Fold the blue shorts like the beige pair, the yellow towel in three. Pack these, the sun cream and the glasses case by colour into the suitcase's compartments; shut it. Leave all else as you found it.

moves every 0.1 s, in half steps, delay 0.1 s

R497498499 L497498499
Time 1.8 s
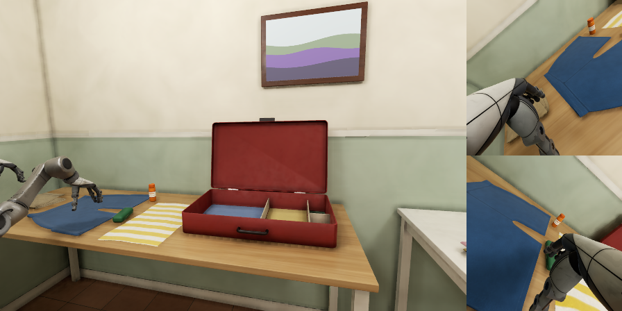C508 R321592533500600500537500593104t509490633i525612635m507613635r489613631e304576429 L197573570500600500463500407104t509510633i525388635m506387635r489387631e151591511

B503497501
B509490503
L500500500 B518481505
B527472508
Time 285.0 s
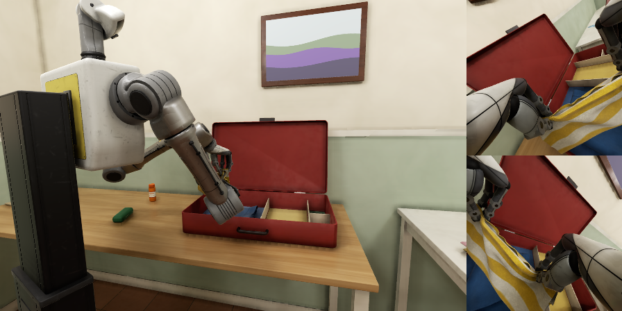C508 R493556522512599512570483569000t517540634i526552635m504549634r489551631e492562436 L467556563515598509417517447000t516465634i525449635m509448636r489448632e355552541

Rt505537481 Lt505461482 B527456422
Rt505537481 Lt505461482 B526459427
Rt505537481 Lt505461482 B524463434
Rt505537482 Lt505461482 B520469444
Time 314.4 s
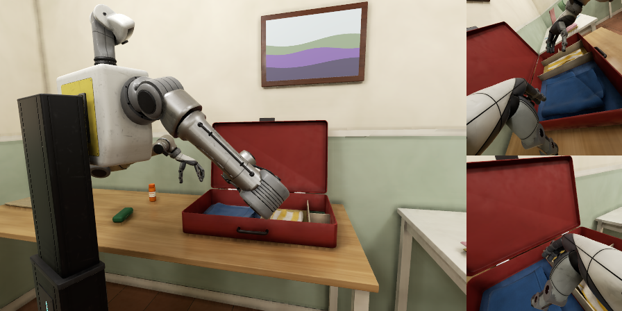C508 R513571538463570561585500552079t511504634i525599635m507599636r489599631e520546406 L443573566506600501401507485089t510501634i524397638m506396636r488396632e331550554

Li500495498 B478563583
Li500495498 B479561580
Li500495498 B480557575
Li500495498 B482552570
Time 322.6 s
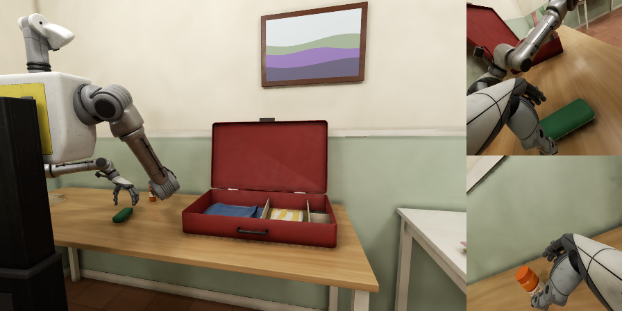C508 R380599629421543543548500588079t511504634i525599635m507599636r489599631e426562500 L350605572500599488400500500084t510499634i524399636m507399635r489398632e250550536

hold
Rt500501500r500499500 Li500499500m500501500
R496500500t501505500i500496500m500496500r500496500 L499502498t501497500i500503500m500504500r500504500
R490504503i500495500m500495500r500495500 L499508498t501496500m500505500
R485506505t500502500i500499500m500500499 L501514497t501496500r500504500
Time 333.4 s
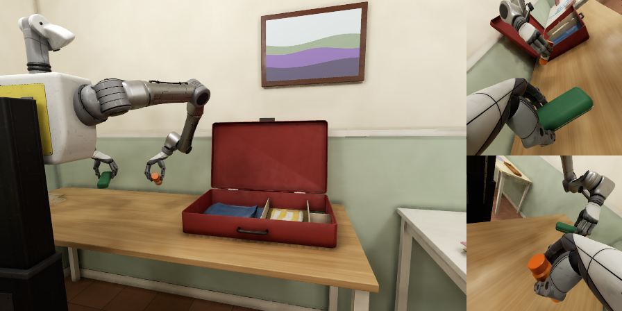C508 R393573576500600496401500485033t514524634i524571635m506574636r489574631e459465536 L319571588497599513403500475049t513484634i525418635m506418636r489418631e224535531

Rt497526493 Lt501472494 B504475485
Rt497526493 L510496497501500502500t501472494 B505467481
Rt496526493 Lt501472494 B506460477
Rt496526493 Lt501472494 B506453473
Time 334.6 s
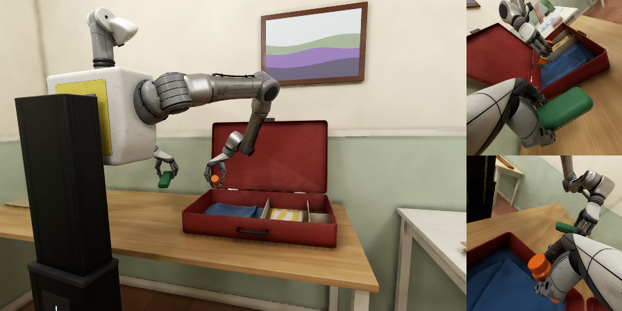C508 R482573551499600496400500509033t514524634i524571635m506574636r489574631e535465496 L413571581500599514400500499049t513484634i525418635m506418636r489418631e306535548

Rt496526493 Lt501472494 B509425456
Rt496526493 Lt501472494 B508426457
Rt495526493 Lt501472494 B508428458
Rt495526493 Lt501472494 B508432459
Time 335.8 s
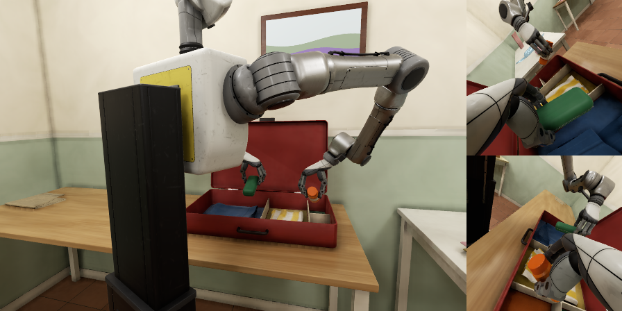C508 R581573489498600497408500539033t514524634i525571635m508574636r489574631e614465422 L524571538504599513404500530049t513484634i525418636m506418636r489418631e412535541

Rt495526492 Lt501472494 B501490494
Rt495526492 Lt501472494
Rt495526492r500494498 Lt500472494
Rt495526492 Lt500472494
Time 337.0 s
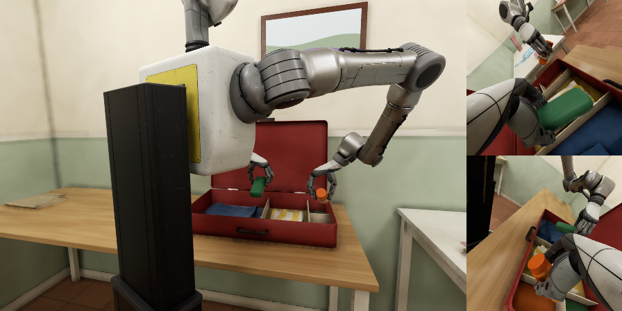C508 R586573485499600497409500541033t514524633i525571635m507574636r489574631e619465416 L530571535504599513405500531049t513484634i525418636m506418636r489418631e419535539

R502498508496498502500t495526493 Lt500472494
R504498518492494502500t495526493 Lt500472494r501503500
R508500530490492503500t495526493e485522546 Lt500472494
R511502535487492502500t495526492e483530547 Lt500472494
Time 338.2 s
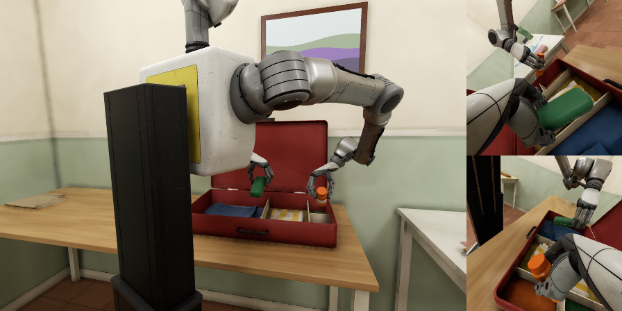C508 R591577499494597476404502529033t514524634i525571635m507574635r489574631e608482439 L530571535504599513405500531049t513484634i525418636m506418636r489418631e419535539

R503538510494496501500t494526492e465564533 Lt500472494
R502538508494498501500t494525493e463566530 Lt500472494
R500540504495498498500t494525493e466568521 Lt500472494
R501538502496500497500t494525492 Lt500472494
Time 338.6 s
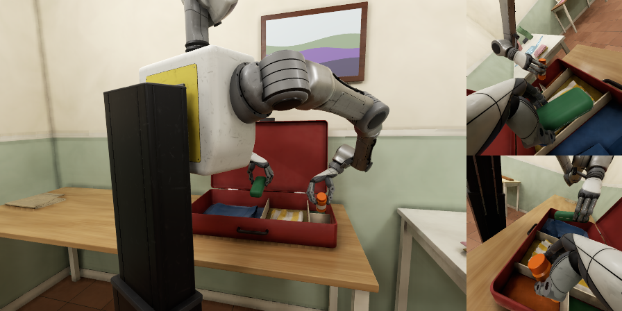C508 R592585502493595469404502526033t514524634i525571635m507574635r489574631e602494444 L530571535504599513405500531049t513484634i525418636m506418636r489418631e418535539

R499532498497500499500t494526492i499490497 Lt500472494
R498524496t494526492 Lt500472494
R498512496t494525493 Lt500472494
Rt494525493 Lt500472494
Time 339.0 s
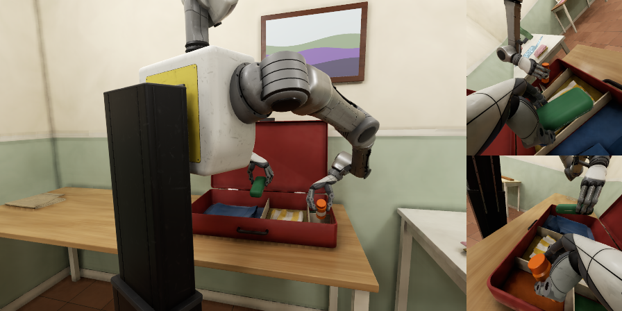C508 R592593503494594466403503526033t514524633i525571635m507575635r489574631e598504447 L530571535504599513405500531049t513484634i525418636m506418636r489418631e418536539

Rt493525493 Lt500472494
R498498496499500498500t493525493 Lt500472494
Rt493525493 Lt500472494
Rt493525493 Lt500472494
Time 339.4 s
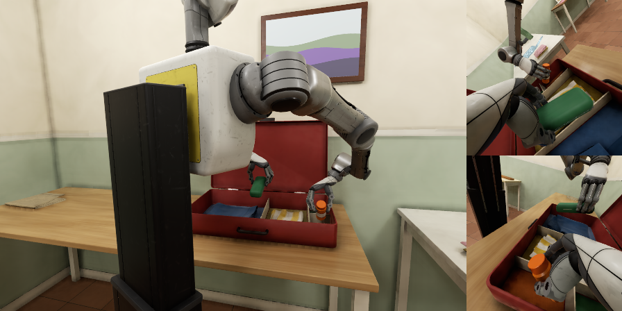C508 R592594503494594466403503526033t514524634i525571635m507574635r489574631e597504447 L530571535504599513405500531049t513484634i525418636m506418636r489418631e418536539

R500496496t493525493 Lt500472494
Rt493525493 Lt500472494m500509498
R498498496t493525493 Lt500472494r500503500
R497502495t493525493 Lt500472494
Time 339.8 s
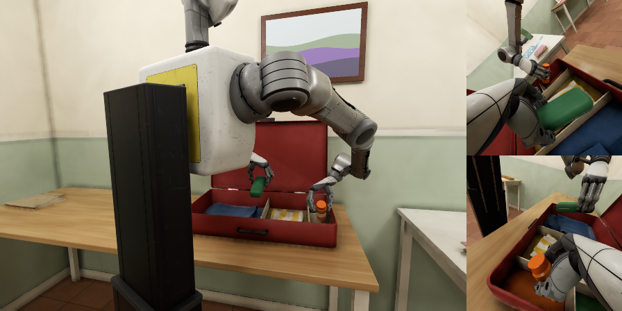C508 R592594503494594466403504526033t514524634i525571635m507574635r489574631e597505447 L530571535504599513405500531049t513484634i525418636m506418636r489418631e419536539

R497506495t493525493 Lt500472494
R500508496t493525493 Lt500472494r500504499
R498508496t493525493 Lt500472494
R497508495t493525493 Lt500472494
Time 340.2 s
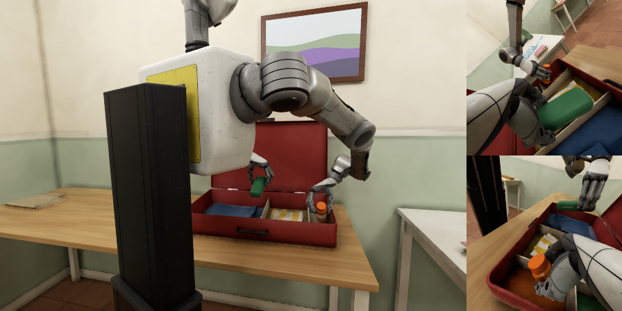C508 R592596503494594466403504526033t514524634i525571635m507574635r489574631e596506447 L530571535504599513405500531049t513484634i525418636m507418636r489418631e419536539

R499508494502500499500t493525493 Lt500472494
R499510494t493525493 Lt500472494r500503500
R498510496t493525493 Lt500472494
R498508496t493525493 Lt500472494
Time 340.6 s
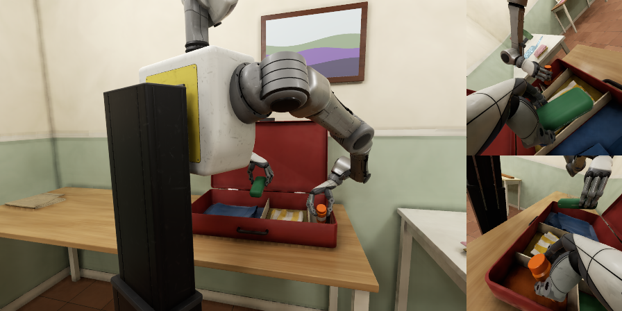C508 R592598503495594466403504526033t514524634i525571635m507574635r489574631e595509447 L530571535504599513405500531049t513484634i525418636m507418636r489418631e419536539

R498508496t493525493 Lt500472494
R497508495t493525493 Lt500472494r500504499
R497508495t492525493 Lt500472494
R499508494t492525493 Lt500472494
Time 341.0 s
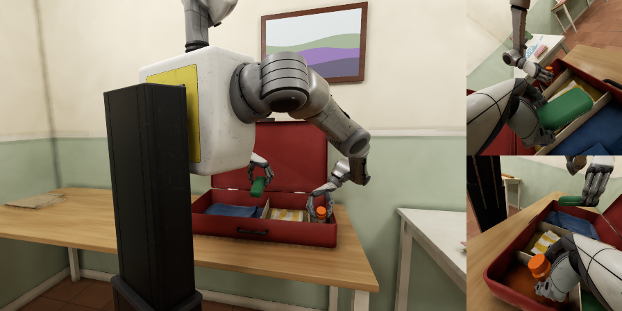C508 R592601503494594466403503526033t514524634i525571635m507574635r489574631e592512448 L530571535504599513405500531049t513484634i525418636m507418636r489418631e419536539

R497508495t492525493 Lt500472494
R498508492t492525493 Lt500472494
R498508492t492525493 Lt500472494
R499508494t492525493 Lt500472494r500503500
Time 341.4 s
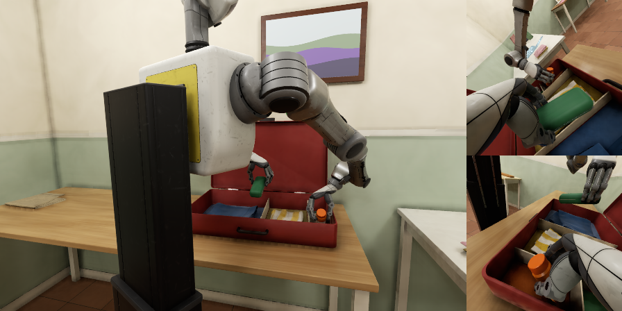C508 R592603503494594466403504526033t514524634i525571635m507574635r489574631e590516448 L530571535504599513405500531049t513484634i525418636m507418636r489418631e419536539

R496510493t492526493 Lt500472494
R496508491t492525493 Lt500472494
R495504494t492526493e481520503 Lt500472494r500504499
R495502494t492526493e495502503 Lt500472494
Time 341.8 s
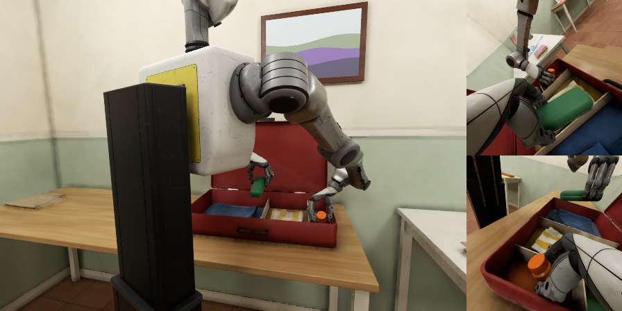C508 R592606503494594466403503526033t514524634i525571635m507574635r489574631e585522449 L530571535504599513405500531049t513484634i525418636m507418636r489418632e419536539

R496494493t492526493e496506500 Lt500472494
Rt492526493 Lt500472494
Rt492526493 Lt501472494r500503500
Rt492526493 Lt501472494
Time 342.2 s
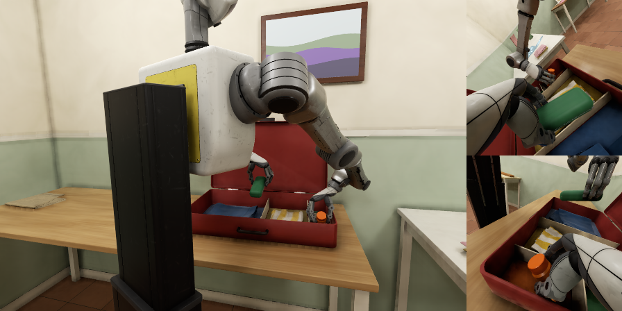C508 R592606503494594466403503526033t514524634i525571635m507574635r489574631e584523449 L530571535504599513405500531049t513484634i525418636m507418636r489418631e419536539

Rt492526492 Lt501472494
Rt492526492 Lt501473494
Rt496522494i499491498m500493498 Lt501473494r500504499
Rt496510498i500496499m500497499r500498500 Lt501473494
R496494493t500499500i500501500m500499500r500501500 Lt501473494
Rm500501500e503496501 Lt501473494
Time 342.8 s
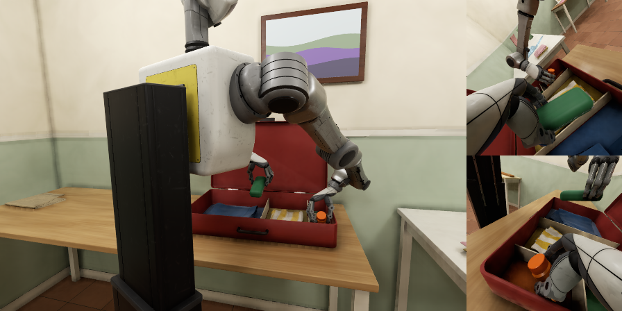C508 R592606503495594466403504525033t514524634i525571635m507575635r489574631e584523449 L530571535504599513405500531049t513484634i525418636m507418636r489418631e419536539

R496492493r500501500 Lt501473494
Rt500499500i500501500m500501500r500501500 Lt501473494
R498494492501500502500t500498500i500502500m500502500r500502500 Lt501473494
Rt499494500i500507500m500506500r500506500e496504500 Lt501473494
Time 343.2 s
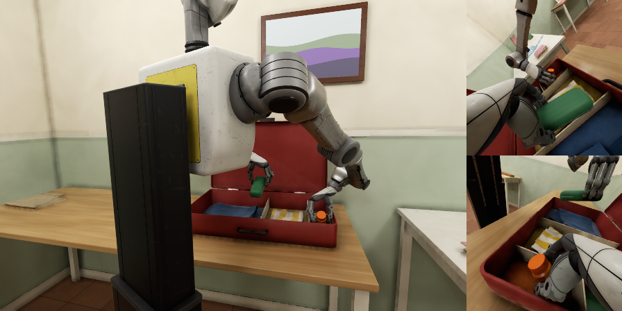C508 R592605503495594466403504525036t514522634i525573635m507576636r489576631e586521449 L530571535504599513405500531049t513484634i525418636m507418636r489418631e419536539

Ri500509500m500506500r500506500e502498499 Lt501473494
R497494490t499493500i500506500e504498498 Lt501473494
Rm499502500e498506496 Lt501473494
Rt499493500m499502500r500502500 Lt501473494
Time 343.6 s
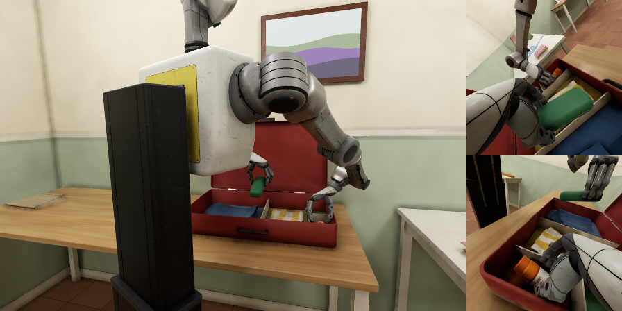C508 R592605503494594466403503525044t514521634i525582635m507581635r489581631e586521449 L530571535504599513405500531049t513484634i525418636m507418636r489418631e419536539

Rt499493500m499503500r499502500 Lt501473494
Rt499492500r499503500 Lt501473494
Lt501473494
Rt500499500i500499500m500500501r500500501 Lt501473494
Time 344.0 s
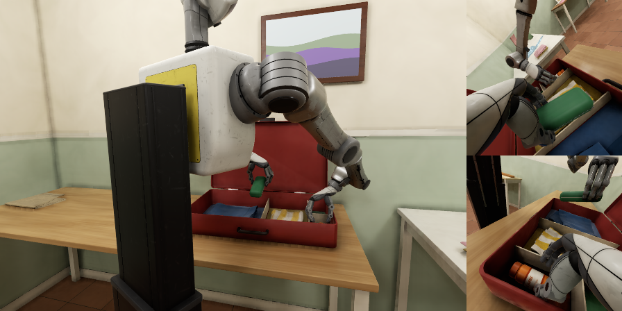C508 R592605503494594466403503525045t514520634i525582635m506581635r489581631e586521449 L530571535504599513405500531049t513484634i525418636m507418636r489418631e419536539

R499486489t500501500m500501500r500499501e514486497 L503498496t501473494
R497474490t501511499i499495500m500498500e530464494 L505498497t501473494i499515497
R496462493t502520496i499490498m500495498e538454492 L508496498t501473494
R495458494t502525494i499486497m500492498r500499500e532458493 L511496499t501473494
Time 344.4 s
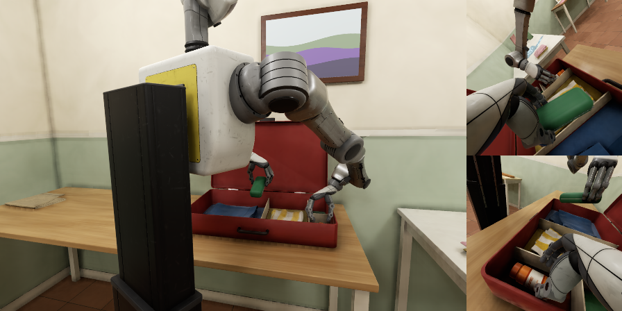C508 R592603503494594466403503525042t514523634i525580635m506581635r488580632e589516449 L530571535504599513405500531049t513484634i525418636m507418636r489418631e419536539

R496458493500502500500t499493502i501502501m500500501e528464493 L513498500t501472494
R497472495i501507502 L509498500t501472494
Lt501473494
Lt501473494
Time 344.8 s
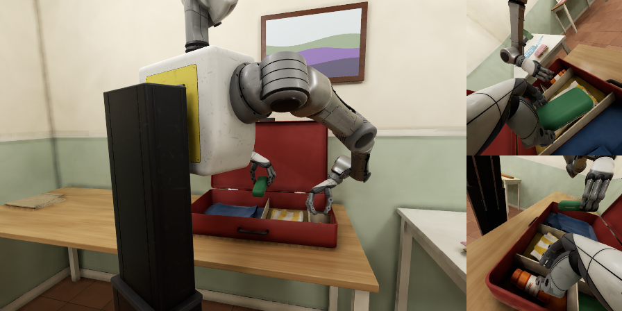C508 R592596503495594466404504526032t515529634i525576635m506578635r488579632e596507446 L533571535504599513405500532049t513484634i525418636m507418636r489418631e421536540

Rt500498500 Lt501473494
R499492494502500499500 L506498499502500499500t501472494
R500486491 L518498500t501472494
R505480488504500500500 L527498500504498498500t501473494
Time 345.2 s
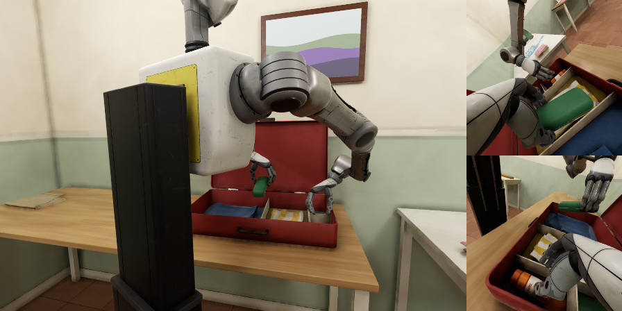C508 R592595503495594467403504526039t514523634i525578635m506579635r488579632e597507446 L534571536505599514405500531049t513484634i525418636m507418636r489418631e422536540

R506478486505500502500 L532498502504498496500t501473494
R505472484505500502500 L538498504506498495500t501473494
R504470482505500502500 L543498505506498495500t501472494
R506468481507500501500 L547498504509498496500t501472494
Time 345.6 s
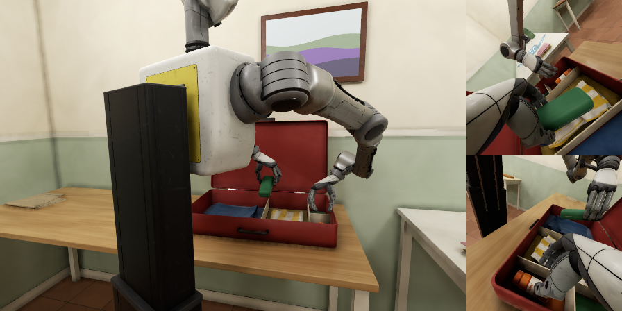C508 R593591501494595470403503526039t514523634i525578635m506579635r488579632e602501443 L541571537507598517405502530049t513484634i525418636m507418636r489418631e427538539

R508468480507500501500 L547500505509498496500t501473494
R509468478507500501500 L553500507508498494500t501473494
R510468475505500502500 L556498510507498492500t501472494
R512468474507500501500 L558500509510496493500t501472494
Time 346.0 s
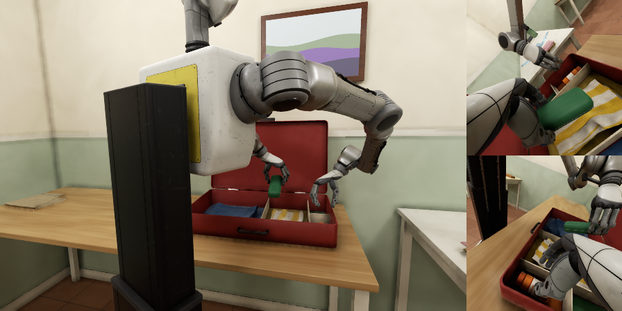C508 R595586498494596474403501526039t514523634i525578635m506579635r488579632e608493436 L550571539510597521404503529049t513484634i525418636m507418636r489418631e436540539

R513466473507500501500 L561500510510496493500t501473494
R513468471506500499500 L563502509510498493500t501473494
R514470470506500499500 L566500512510498493500t501472494
R515474468506500499500 L569502512512498492500t501472494
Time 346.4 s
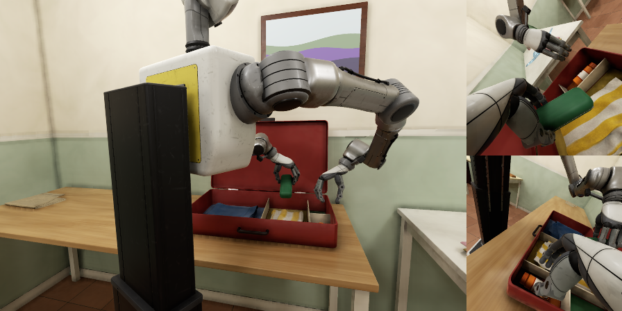C508 R598579492495598480403500526039t514523634i525578635m506579635r488579632e614486429 L565572542514595528404506527049t513484634i525418636m507418636r489418631e447542537

R517474467506500499500 L572504515511498490500t501473494r499503500
R516476465506502499500 L575508516511498490500t501473494i498515497
R517476462506502499500 L577508515513496489500t501472494
R519478462504502500500 L574510514513496489500t501473494
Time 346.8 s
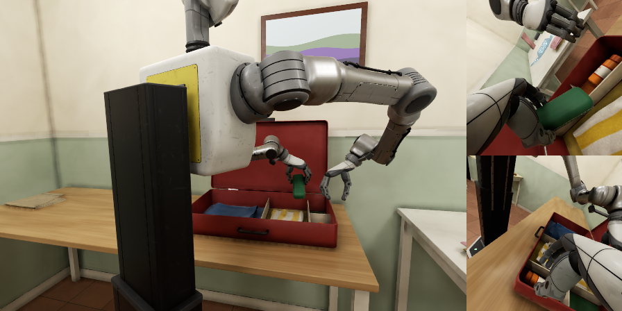C508 R601575487496599484403500526039t514523634i525578635m506579635r488579632e618481420 L579573545518592534404509526049t513484634i525418636m507418636r488418631e460542534

R520480463504504498500 L570512514511498490500t501473494
R518482464504504498500 L561514514510500493500t501473494
R516482465504502500500 L552514514508500494500t501473494
R515482468504500500500 L539516512506498495500t501473494
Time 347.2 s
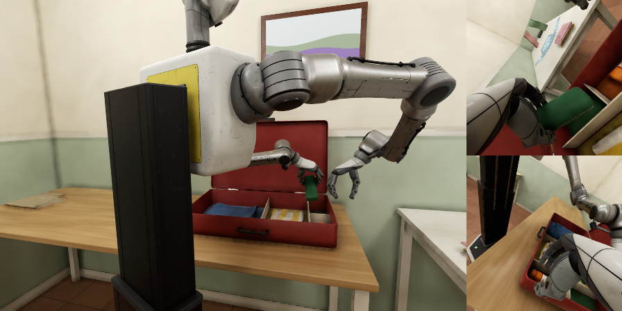C508 R606570478497599488404500528039t514523634i525578635m506579635r488579632e621476410 L595577549522588541404512526049t513484634i524418636m507418636r488418632e472542529

R514484470 L527516509t501473494r501504499
R513486476502500499500 L517522507t501473494
R512486479 L510528506t501473494
R510488479502500499500 L504534504t501473494r500503500
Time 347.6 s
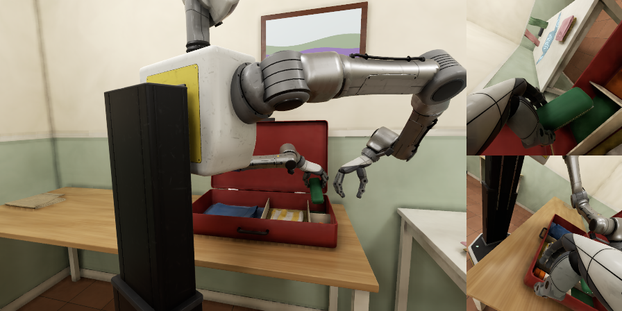C508 R609568473497599490404500529039t514523634i525578635m506579635r488579632e623474403 L601581551523587543404513525049t513484634i524418636m507418636r489418631e479542526

R511490481e501492493 L502536504t501472494
R508490485502500499500 L501536502t501473494
R507490487 L500532500t501473494r500504499
R504494491 L497520499t500473494
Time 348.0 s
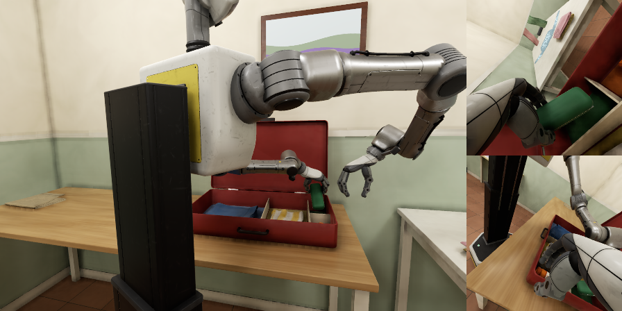C508 R612566469497600492404500529039t514523634i525578635m506579635r488579632e623471399 L603589552523587543404513525049t513484634i524418636m507418636r489418632e481543523

Lt500473494
L496498500t500473494
Lt500472494r500503500
Lt500472494
Lt500473494
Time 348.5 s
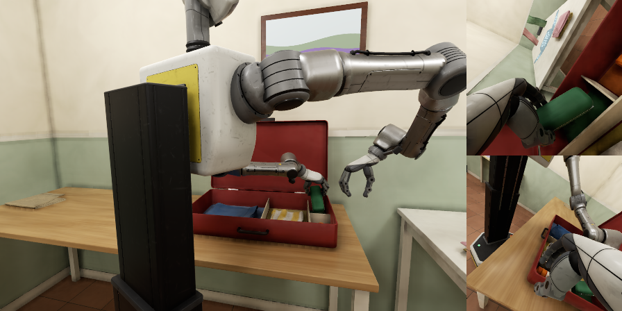C508 R613566468497600492404500529039t514523634i525578635m506579635r488579632e623471398 L603591552524587543404513525049t513484634i524418636m507418636r489418631e481544522

R495498498 Lt500473494
R493498499 L496496500t500473494r500504499
Lt500473494
L496496500t500473494
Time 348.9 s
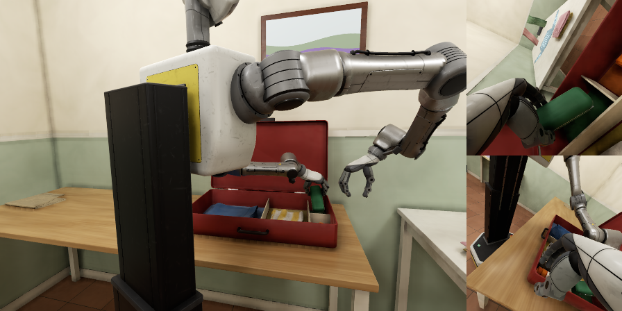C508 R612566468497600492404500529039t514523634i525578635m506579635r488579632e623471398 L603591552524587543404513525049t513484634i524418636m507418636r489418631e481544522

Lt500473494
Lt500473494
Lt500473494
L496502497t500472494
L496504496t500472494
L493508495t500473494
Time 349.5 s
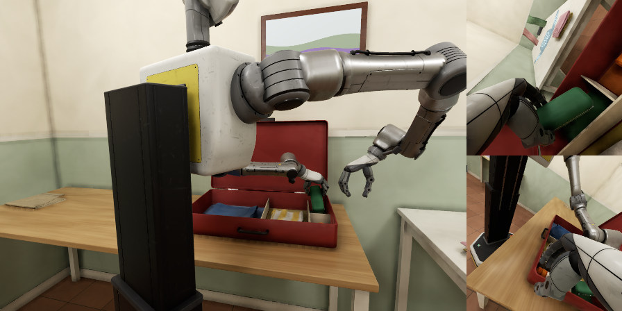C508 R612566468497600492404500529039t514523634i525578635m506579635r488579632e623471398 L602591552523587543404513525049t513484634i524418636m507418636r489418631e481544522

L493508495501500497500t500473494
L494508496t500473494
L495508498t500473494
L495510498t500473494
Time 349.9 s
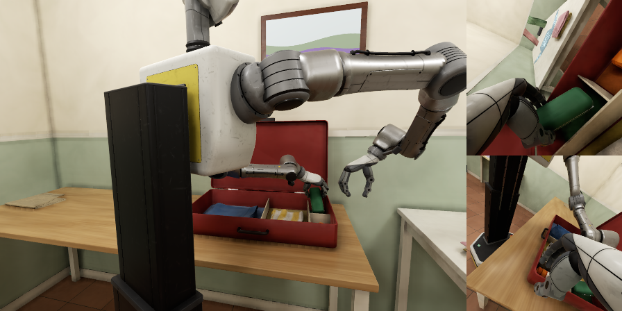C508 R612566468497600492404500529039t514523634i525578635m506579635r488579632e623471398 L602593551524587544404514525049t513484634i524418636m507418636r489418631e480546520

L496510497t500473494
L496510497t500473494
L497510499t500473494
L497510499t500473494
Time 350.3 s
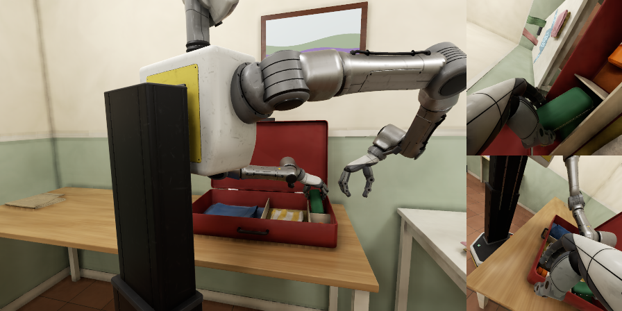C508 R612566468497600492404500529039t514523634i525578635m506579635r488579632e623471398 L602596551524587544404514525049t513484634i524418636m507418636r489418631e480546519

L497508499t500473494
L496508500t500473494
L497508499t500473494m500510497
L496508497t499473494i500514497
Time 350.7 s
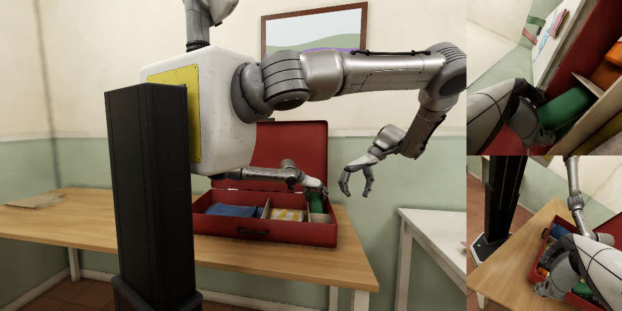C508 R612566468497600492404500529039t514523634i525578635m506579635r488579632e623471398 L602598551524587544404514525049t513484634i524418636m507418636r489418631e481547519

L496508497t499472494r500503500
L496510500t499473494
L496510500t499473495m500509498
L497510499t499473495
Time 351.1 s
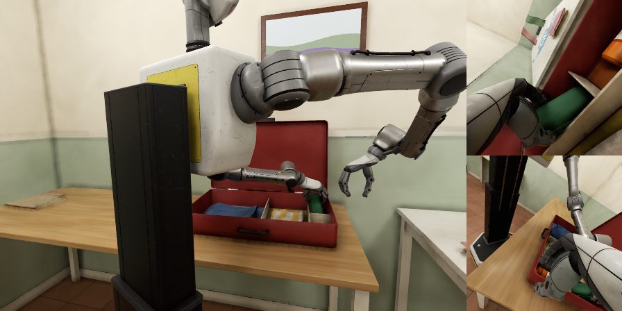C508 R612566468497600492404500529039t514523634i525578635m506579635r488579632e623471398 L602601551524587544404514525049t513484634i525419635m507418635r489418632e481547517

L497508499t500472495r500504499
L497508499t500472494
L496510497t500472494
L496510497t500472494
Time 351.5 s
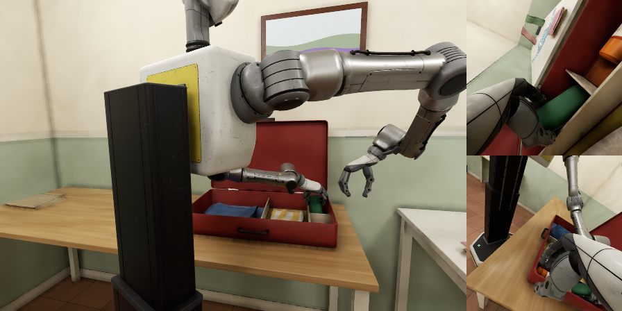C508 R612566468497600492404500529039t514523634i525578635m506579635r488579632e623471398 L602603551524587544404514525049t513484634i525419635m507418636r489418631e482548517

L497508499t500472494
L497496499t500473495
Lt500473495
Lt500473494
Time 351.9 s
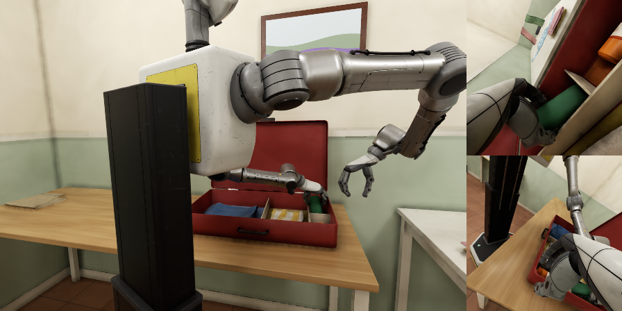C508 R612566468497600492404500529039t514523634i525578635m506579635r488579632e623471398 L602603551524587544404514525049t513484634i525419635m507418636r489418631e482548516

Lt500472494
Lt500472495
Lt500472495
L496498500t500480497i499510499m500506498r500502500
L496496500t500494500i500503500m500502500r500501500
Lt500501500i500499500m500499500r500499500
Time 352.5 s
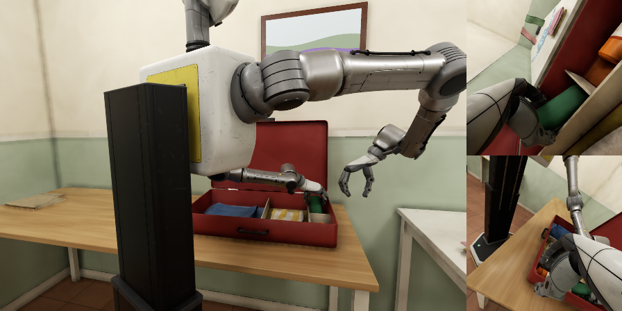C508 R612566468497600492404500529039t514523634i525578635m506579635r488579632e623471398 L602603551524587543404514525050t513484634i525418635m507418636r489418632e482548516

L497494499
L497494499i500499500m500499500r500499500
Lt500500499i500499500m500499500r500499500
Lt500503500i500497500m500497500r500496500
Li500497500
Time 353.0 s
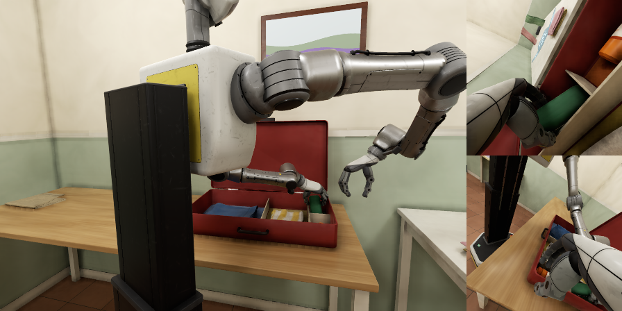C508 R612566468497600492404500529039t514523634i525578635m506579635r488579632e623471398 L602603551524587544404514525054t513487634i526416635m507416636r489416632e482548517

hold
Lt500499500m500498500r500498500
Lt500497500r500499500
Li499499500m499499499
